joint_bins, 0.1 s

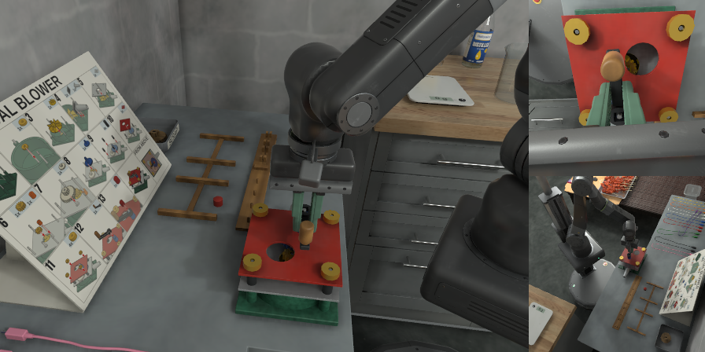R joints -50 27 109 0 45 -70, 344 241 125, 0 0 -100, 86 51 0, 13. Torso joints 472. Base. Camera 145 662 514, 46 -70 -55, -82 -57 3

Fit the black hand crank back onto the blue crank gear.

128 129 129 128 126 128 0 128 128 128 128
